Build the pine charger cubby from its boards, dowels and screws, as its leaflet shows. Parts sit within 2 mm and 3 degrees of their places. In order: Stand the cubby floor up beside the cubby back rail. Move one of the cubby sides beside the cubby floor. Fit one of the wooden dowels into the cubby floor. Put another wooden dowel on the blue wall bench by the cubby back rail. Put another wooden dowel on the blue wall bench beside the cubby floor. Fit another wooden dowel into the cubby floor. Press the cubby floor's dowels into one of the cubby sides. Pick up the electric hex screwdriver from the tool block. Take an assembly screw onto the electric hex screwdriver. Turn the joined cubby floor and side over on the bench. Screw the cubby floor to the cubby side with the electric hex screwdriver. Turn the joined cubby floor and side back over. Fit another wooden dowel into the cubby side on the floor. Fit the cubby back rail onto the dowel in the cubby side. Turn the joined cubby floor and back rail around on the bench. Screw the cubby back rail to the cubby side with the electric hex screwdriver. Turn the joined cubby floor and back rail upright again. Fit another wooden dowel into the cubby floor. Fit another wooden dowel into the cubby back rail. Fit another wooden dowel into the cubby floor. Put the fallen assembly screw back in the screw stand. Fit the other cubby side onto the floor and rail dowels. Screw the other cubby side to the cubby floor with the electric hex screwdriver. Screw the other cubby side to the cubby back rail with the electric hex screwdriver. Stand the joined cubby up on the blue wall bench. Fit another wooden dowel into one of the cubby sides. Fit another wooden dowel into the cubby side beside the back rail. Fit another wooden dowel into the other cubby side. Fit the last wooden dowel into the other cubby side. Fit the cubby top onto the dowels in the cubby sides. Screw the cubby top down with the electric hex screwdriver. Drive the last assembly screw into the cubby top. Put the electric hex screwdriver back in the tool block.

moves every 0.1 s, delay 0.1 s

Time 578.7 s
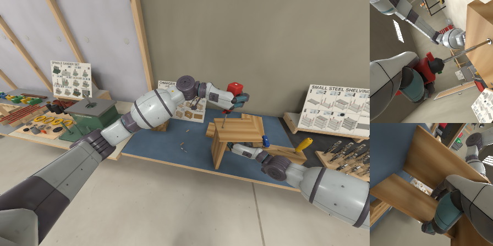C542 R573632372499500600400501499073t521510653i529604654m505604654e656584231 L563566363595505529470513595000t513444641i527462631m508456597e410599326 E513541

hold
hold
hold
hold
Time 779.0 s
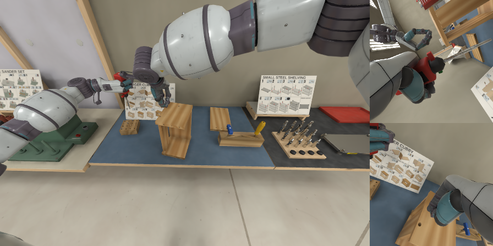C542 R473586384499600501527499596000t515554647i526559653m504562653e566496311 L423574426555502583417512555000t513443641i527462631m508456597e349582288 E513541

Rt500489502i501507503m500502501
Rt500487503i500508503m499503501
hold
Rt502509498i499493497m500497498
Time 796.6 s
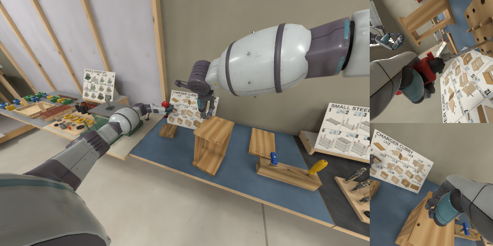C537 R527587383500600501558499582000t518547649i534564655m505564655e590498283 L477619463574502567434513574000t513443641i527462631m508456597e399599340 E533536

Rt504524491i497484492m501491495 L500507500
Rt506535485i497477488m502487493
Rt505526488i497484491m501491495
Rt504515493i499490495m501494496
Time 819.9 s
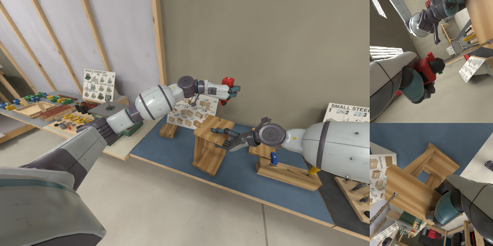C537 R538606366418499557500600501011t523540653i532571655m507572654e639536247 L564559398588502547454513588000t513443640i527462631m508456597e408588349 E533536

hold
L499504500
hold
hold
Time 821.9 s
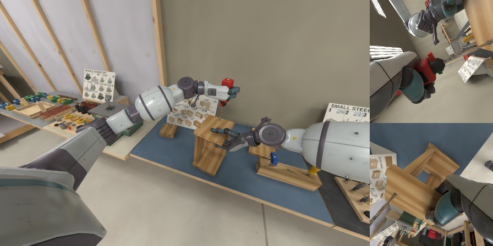C537 R538606366418499557500600501011t523540653i532572655m507572654e639536247 L564560398588503547453513587000t513443640i527462631m508456597e408588349 E533536

L500507500
hold
hold
hold
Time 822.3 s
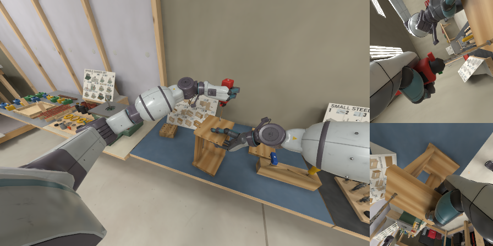C537 R538606367418499557500600501011t523540653i532572655m507572654e639536247 L564561399588503547453513587000t513443640i527462631m508456597e407588349 E533536

L500506499
L500506499
hold
hold
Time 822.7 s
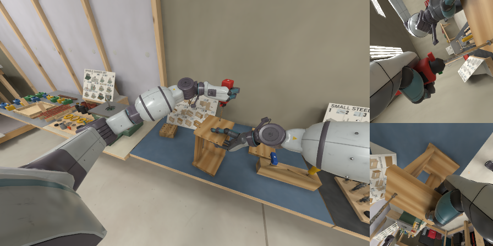C537 R538606366418499557500600501011t523540653i532572655m507572654e639536247 L564561398588502548453513587000t513443640i527462631m508456597e407588349 E533536

hold
hold
hold
L500505499
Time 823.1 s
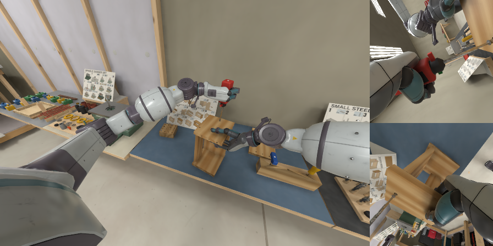C537 R538606366418499557500600501011t523540653i532572655m507572654e639536247 L564561398588502548453513587000t513443640i527462631m508456597e407589349 E533536

L500506499499503500500
L500507499
hold
hold
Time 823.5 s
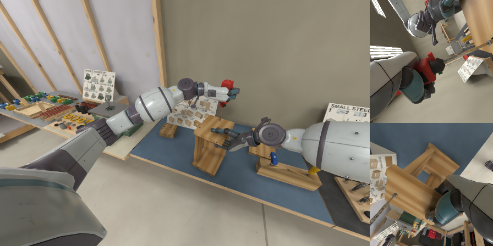C537 R538606366418499557500600501011t523540653i532572655m507572654e639536247 L564562398588502547453513587000t513443640i527462631m508456597e407589349 E533536

L500506500
hold
L500506499
L500506499
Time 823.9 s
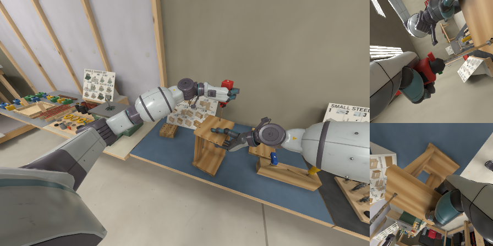C537 R538606366418499557500600501011t523540653i532572655m507572654e639536247 L564562399588503548453513587000t513443640i527462631m508456597e407589349 E533536

hold
Rt506539483i497470486m500486493
hold
hold
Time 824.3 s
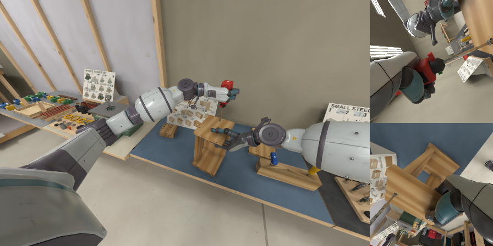C537 R538606367418499557500600501011t522540653i531572655m507572654e639536247 L564562398588503548452513587000t513443640i527462631m508456597e407589349 E533536

hold
L500506499
L500506498500503500500
L500507498
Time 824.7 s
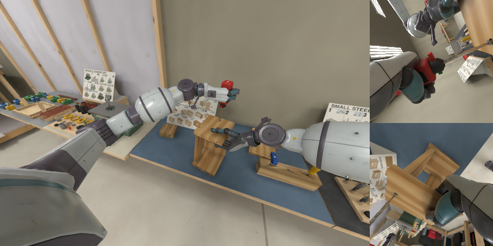C537 R538606367418499557500600501011t522540653i530572655m507572654e639535247 L564563398588502548452513587000t513443640i527462631m508456597e407589348 E533536

hold
hold
L500507500
hold
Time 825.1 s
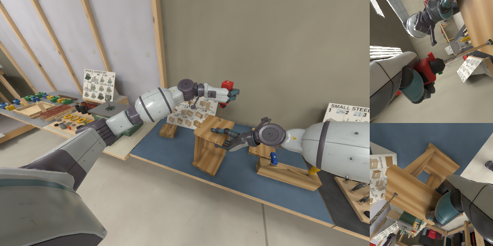C537 R538606367418499557500600501011t522540653i530572655m507572654e639536247 L564563398588503548452513587000t513443640i527462631m508456597e407589348 E533536

L500507499
L500507499
L500507499
L500507499
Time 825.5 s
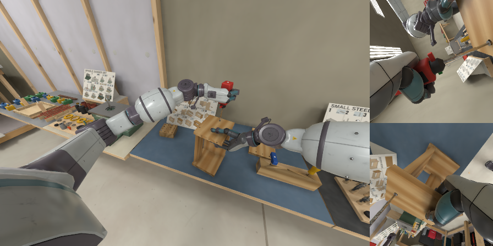C537 R538606367418499557500600501011t522540653i530572655m507572654e639536247 L564563398588503548452513587000t513443640i527462631m508456597e407589348 E533536

L500507499
L500508499
L500507499
L500504499
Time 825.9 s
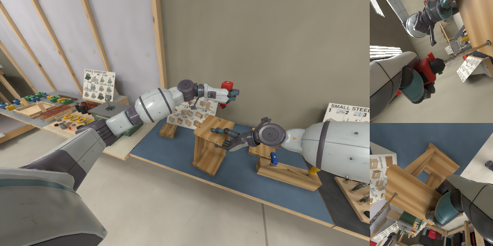C537 R538606367418499557500600501011t522540653i530572655m507572654e639535247 L564564398588503548452513587000t513443640i527462631m508456597e407589348 E533536

L500501499
L500500499
hold
hold
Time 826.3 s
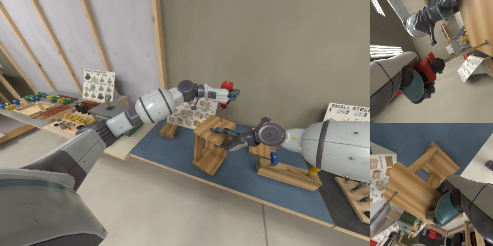C537 R538606367418499558500600501011t522540653i530571655m507572654e638535247 L564563398587502549452514586000t513443641i527461631m508456597e407590348 E533536

hold
hold
L498504500
L497507501
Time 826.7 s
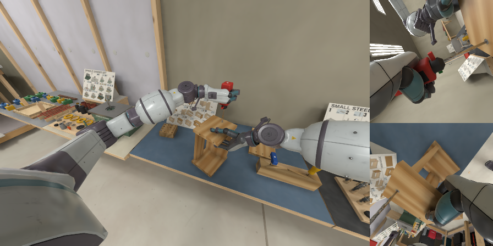C537 R537606367418500558500600501011t522540653i530571655m507572654e638535247 L564564398587501549451516586000t513443641i528461631m508456597e407591347 E533536

L497508500
Rt505539483i499471486 L498508500
L498508501
hold
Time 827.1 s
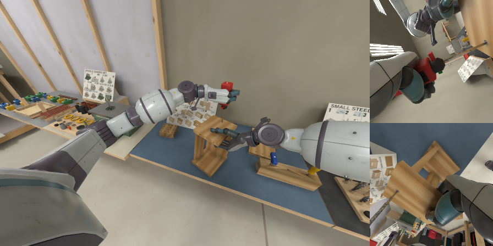C537 R538606367418499558500600501011t522540653i529572655m507572654e638535247 L564564398588503548452516586000t513443641i528461631m508456597e407591348 E533536

L498505501
L498501501
hold
L498501501
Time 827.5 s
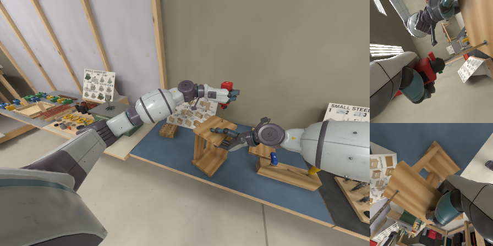C537 R538606367418499558500600501011t521540653i528571655m507572654e638535247 L564564398588503548452516587000t513443641i528461631m508456597e407590348 E533536

hold
hold
L500498500
L501494499
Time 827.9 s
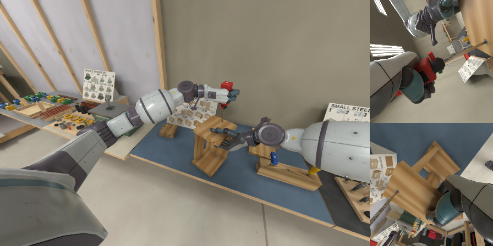C537 R538606367418499558500600501011t521540653i528571655m506572654e638535247 L564564398588502548452516587000t513443641i528461631m508456597e407591348 E533536

L500490499
L499484499
L499477499
L499473499
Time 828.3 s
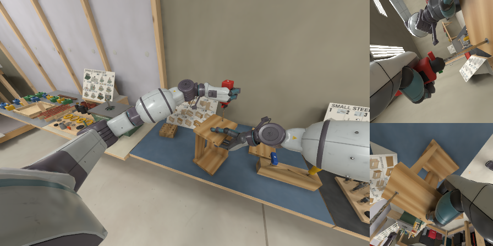C537 R538605367418499558500600501011t520539653i528570654m507572654e638535246 L565561397588500548453515587000t514443641i527461631m508456597e408591347 E533536

Ri501474488 L499479500
hold
L500500501500502504500
hold
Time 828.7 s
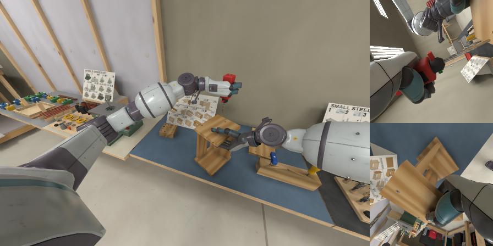C537 R539606367419499558500600501011t521539653i529570655m507571654e638535246 L565555397589501546454514588000t513443641i527462631m508456597e408586350 E533536

hold
L499500498499501501500
hold
L493499502
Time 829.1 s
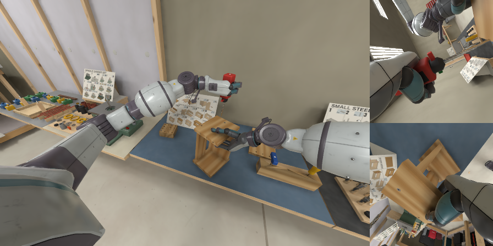C537 R539606366418499558500600501011t522539653i529570655m507571654e639535246 L564554397589503545455513588000t513443641i527462631m508456597e408585350 E533536

L481499509500498501500
L467503515500497501500
L459512518500497501500
L455520520500497501500
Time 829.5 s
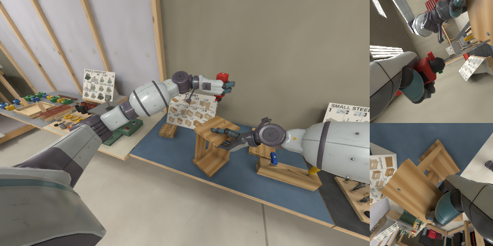C537 R538606366418499558500600501011t522539653i529570655m507571654e638535246 L555555402588503547453513587000t513443641i527462631m508456597e403585349 E533536

L455523520500497501500
L455523520500497501500
L455523520500497502500
L455523520500497502500
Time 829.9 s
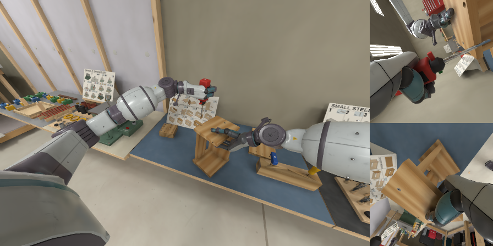C537 R538606366418499558500600501011t522539653i529570655m507571654e638535246 L537565410586503551449512585000t513443641i527462631m508456597e391587342 E533536

L455523520500497501500
L455524520499497501500
L455523521499497502500
L455522521500497502500
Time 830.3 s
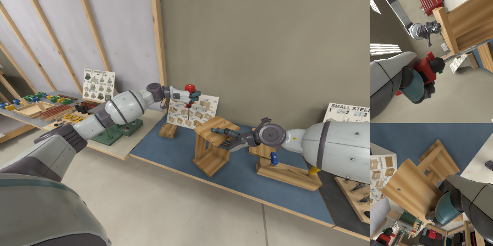C537 R538606366418499558500600501011t522539653i529570655m507571654e638535246 L518575419584505554445512583000t513443641i527462631m508456597e381587335 E533536

L455523520500497501500
L455524520500496501500
L455523520500496502500
L455523521500497502500
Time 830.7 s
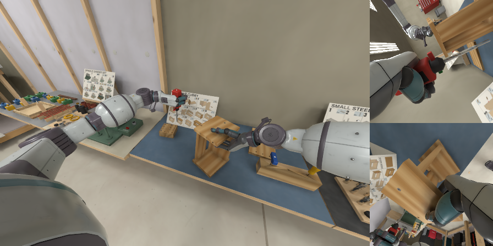C537 R538606366418499558500600501011t522539653i529570655m507571654e639535246 L500584427581505558442510581000t513443641i527462631m508456597e374587330 E533536

L455523521500497502500
L455524520500497501500
L455523520500496501500
L455523520499496502500e495498497
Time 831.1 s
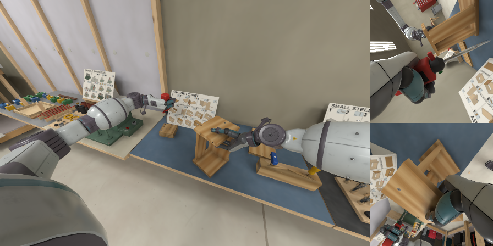C537 R538606366418499558500600501011t522539653i529570655m507571654e638535246 L481594436579505561439509578000t513443641i527462631m508456597e370587327 E533536

L456523521499497502500e498498499
L456522521500497502500
L456523521500496502500
Rt505541482m500488494 L463524517
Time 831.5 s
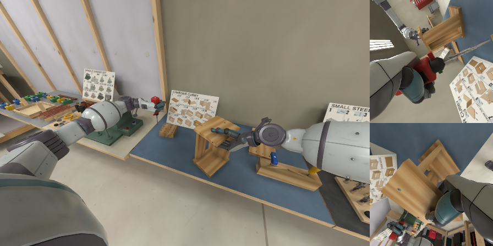C537 R538606366418499558500600501011t522539653i529570655m507571654e638535246 L462603445576507565435508576000t513443641i527462631m508456597e370587326 E533536

L477526510
L491522505499499501500
L498511502
hold
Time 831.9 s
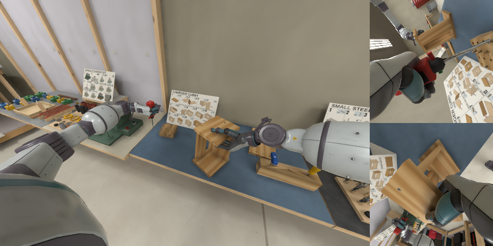C537 R538606366418499558500600501011t521539653i529570655m506571654e639535246 L454612449575507566434508574000t513443641i527462631m508456597e372590326 E533536

hold
hold
L514501500500499499500
L526502501500499497500
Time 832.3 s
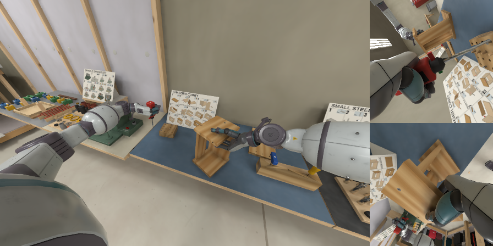C537 R538606366418499558500600501011t521539653i529570655m506571654e639535246 L454613449574507566433507574000t513443641i527462631m508456597e372590327 E533536

L530505501500500497500
L524507501500500498500
L516510500
L509511500
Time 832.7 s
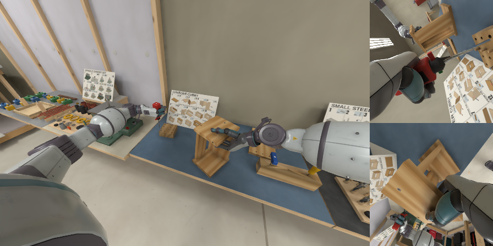C537 R538606366418499558500600501011t521539653i529570655m506571654e638535246 L465615449574504567433510574000t513443641i527462631m508456597e377595328 E533536

L503507500
hold
L500499500499500500500
hold
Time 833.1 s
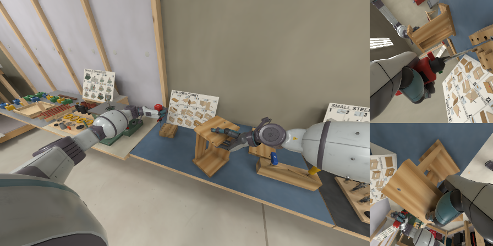C537 R538606366418499558500600501011t521539653i529571655m506571654e638535246 L466618450574503567433510574000t513443641i527462631m508456597e379598328 E533536

hold
L498498499500500501500
L497498499
hold
hold
